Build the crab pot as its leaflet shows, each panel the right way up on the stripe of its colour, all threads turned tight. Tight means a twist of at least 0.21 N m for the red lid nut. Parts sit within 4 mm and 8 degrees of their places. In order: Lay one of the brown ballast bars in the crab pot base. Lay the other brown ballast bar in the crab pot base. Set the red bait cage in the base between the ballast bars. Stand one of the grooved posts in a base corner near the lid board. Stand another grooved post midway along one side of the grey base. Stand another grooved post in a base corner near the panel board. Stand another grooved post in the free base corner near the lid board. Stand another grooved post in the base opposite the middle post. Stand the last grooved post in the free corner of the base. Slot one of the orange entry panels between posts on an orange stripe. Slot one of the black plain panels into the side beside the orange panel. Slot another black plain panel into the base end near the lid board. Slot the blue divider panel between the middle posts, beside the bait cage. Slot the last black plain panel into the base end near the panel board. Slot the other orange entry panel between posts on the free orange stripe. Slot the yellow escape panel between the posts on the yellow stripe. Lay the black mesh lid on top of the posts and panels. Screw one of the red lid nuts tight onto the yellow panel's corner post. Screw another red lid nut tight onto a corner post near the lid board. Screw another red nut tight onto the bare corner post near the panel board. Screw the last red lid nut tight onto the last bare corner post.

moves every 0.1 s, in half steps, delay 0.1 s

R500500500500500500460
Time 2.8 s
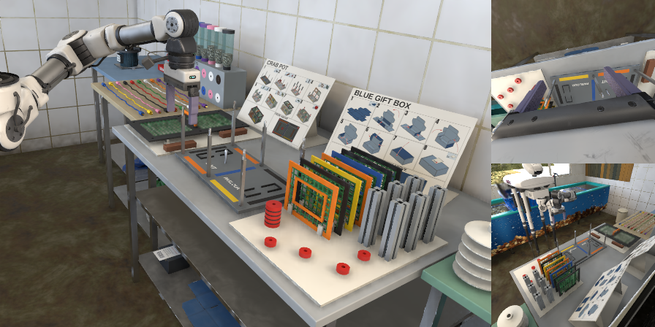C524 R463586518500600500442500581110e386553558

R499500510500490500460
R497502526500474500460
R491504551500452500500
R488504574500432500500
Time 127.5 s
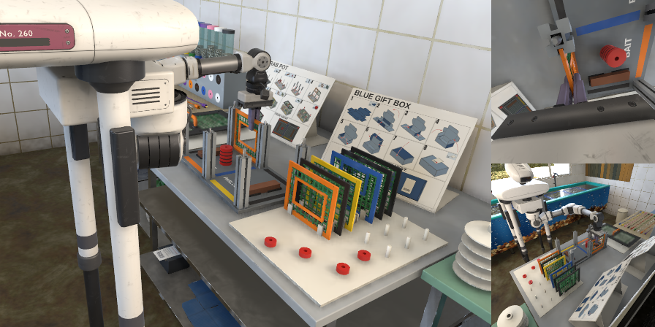C524 R514617593500600500414500449004e435569550

hold
R500502500500500500522
hold
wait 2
R500496500
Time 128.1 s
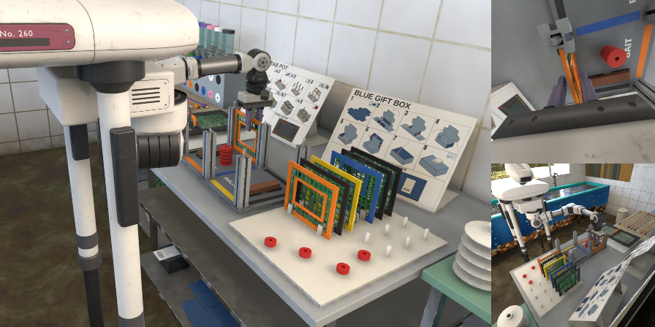C524 R514618593500600500414500449026e435569550

R500480500
R502460498
R509436493
R522420484
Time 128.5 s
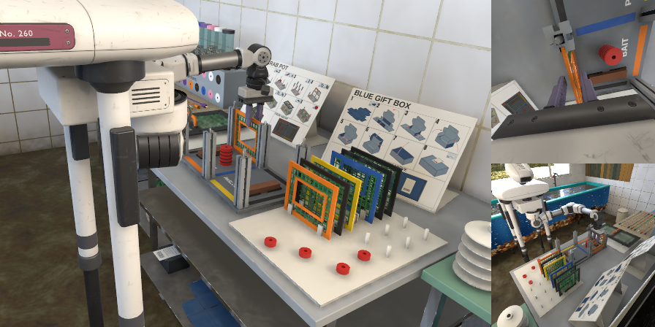C524 R515610593500600500414500449026e436565550

R541426468
R558442456500498500500
R572468444
R580490437
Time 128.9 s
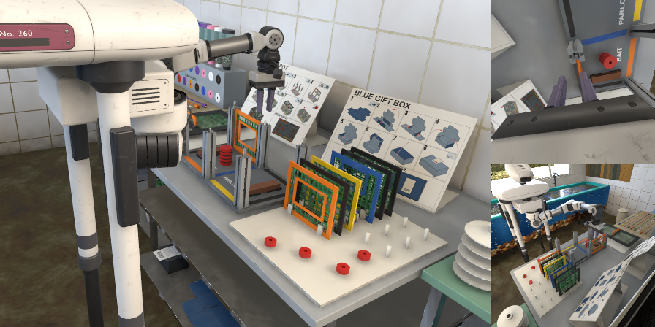C524 R526598584500600500414500448026e444558550

R584504435
R584508435500498500500
R584508435
R584510435500498500500
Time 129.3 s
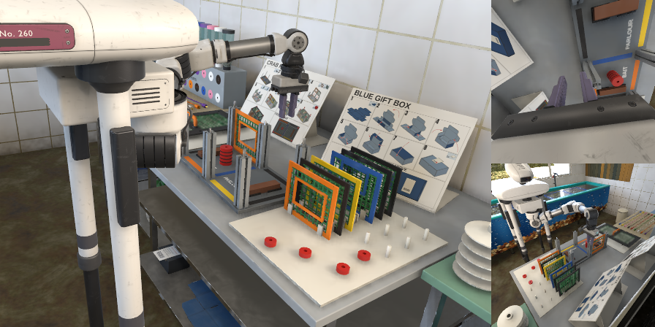C524 R543599570500600500415500447026e456557550

R582510435
R582510435
R582508435498498500500
R584508435
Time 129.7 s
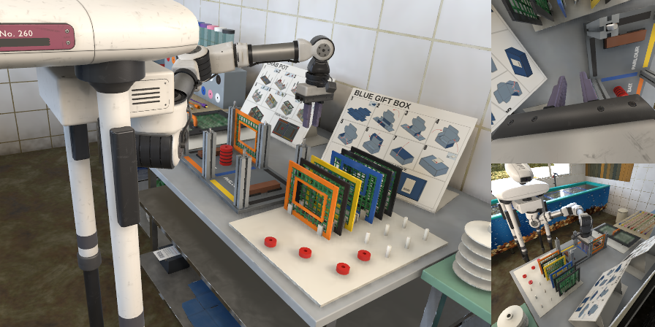C524 R560601556499600500416499446026e472557549

R584510435
R584510435
R582510435502498498500
R582510435
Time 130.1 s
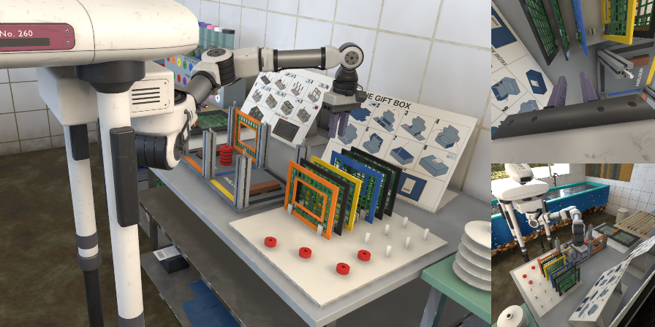C524 R578603542499600500416499446026e489557544

R582510435500498500500
R582508435
R578508437
R572508444
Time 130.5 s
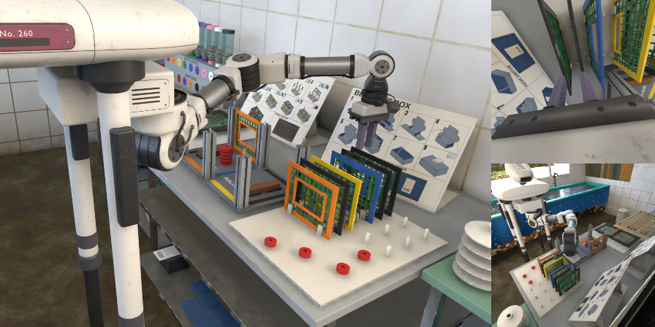C524 R595604528499600500417499445026e506559536

R556506458
R539504470
R519502486500498498500
R506500495
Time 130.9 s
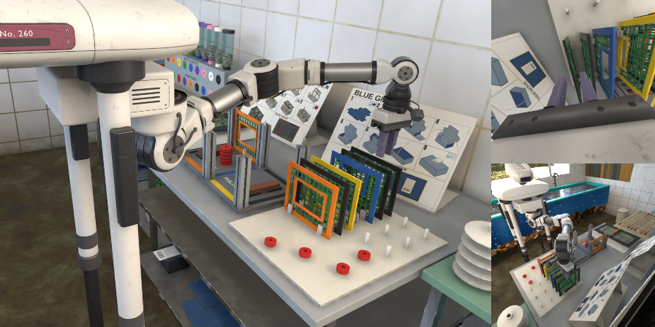C524 R604606521499600500417499444026e515560529

hold
hold
hold
R500516500
R500534500
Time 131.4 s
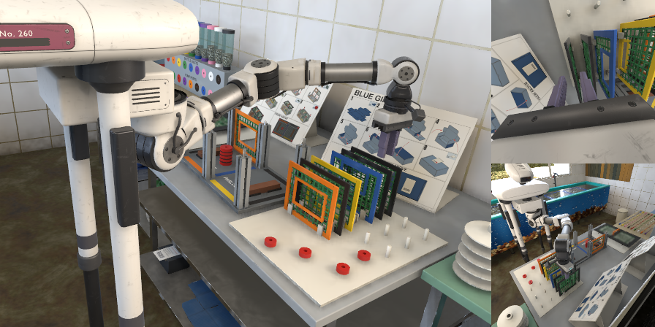C524 R604606521500600500417500444026e514560530

R500548500500502500500
R500550500
R500544500
R500538500
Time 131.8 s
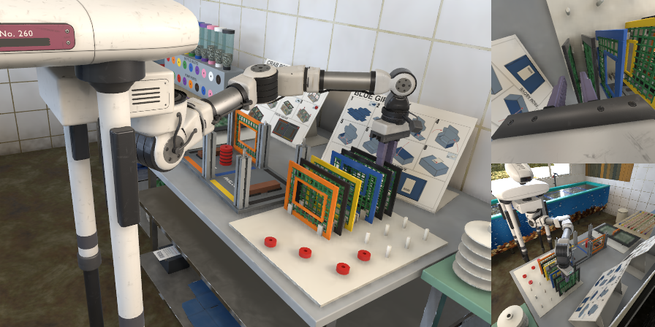C524 R603615521500600500417500445026e514565531

R500522498
hold
R500500500
R500500500500500500474
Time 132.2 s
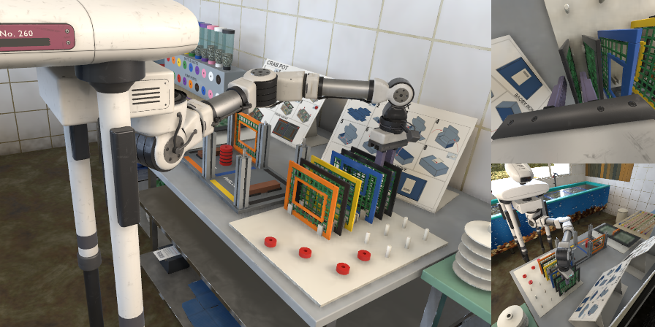C524 R603619521500600500417500445026e514566532

hold
hold
hold
hold
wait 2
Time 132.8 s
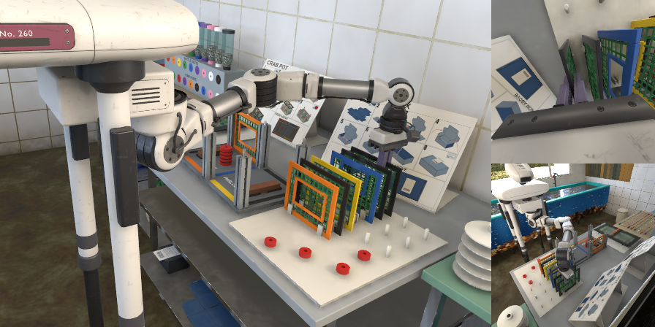C524 R603619521500600500417500445004e514566532

hold
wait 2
R500480500
R500458500
R500432500
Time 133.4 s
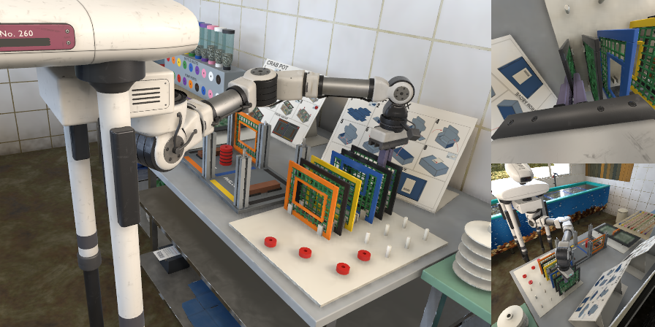C524 R604615521500600500417500445004e514564531

R500414500
R498400502
R494396503
R483398508
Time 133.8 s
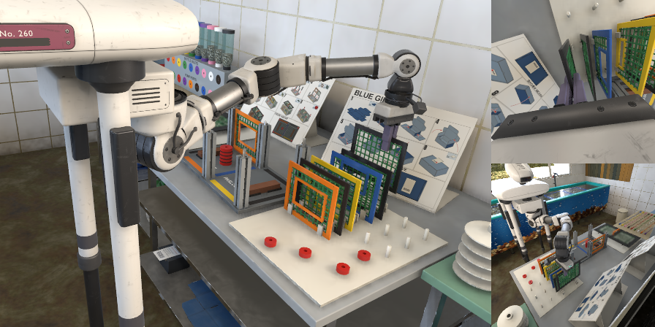C524 R603595521500600500417500445004e515555527

R469404513
R452414523
R437426529
R423444536500502500500
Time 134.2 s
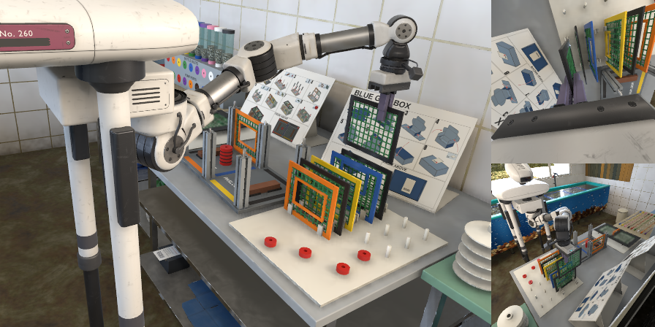C524 R594577526500600500416500445004e507546529

R414462539
R408480542500502502500
R404490542500502502500
R404496544
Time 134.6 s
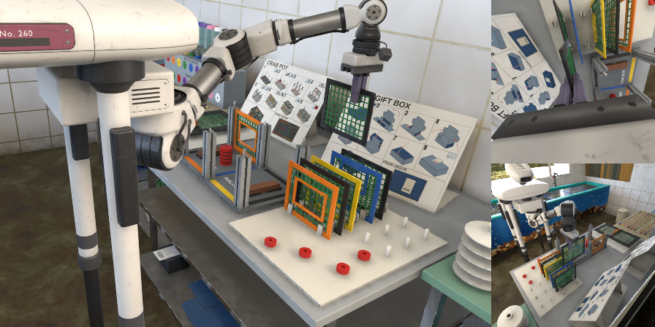C524 R575572534500600500416500446004e489543538

R404500544498504500500
R404502544
R406500544500502502500
R410498542500502502500
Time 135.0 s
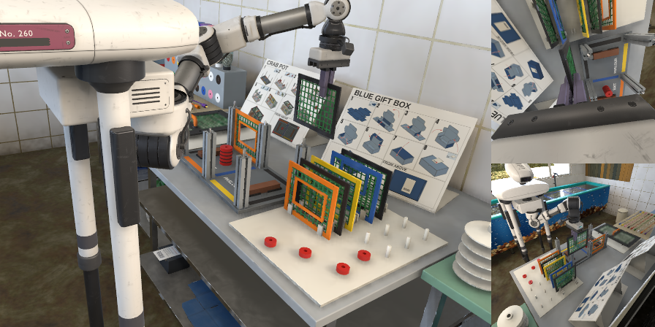C524 R555572544500600500415500448004e470544544

R417498537
R435500529
R456500519
R479500508
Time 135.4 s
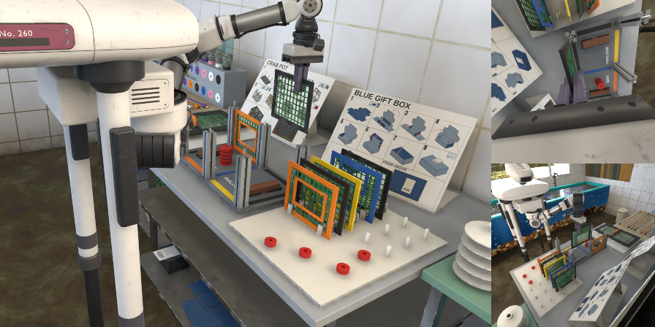C524 R541571550500600500414500449004e456545546

R494500503
hold
hold
R500512500
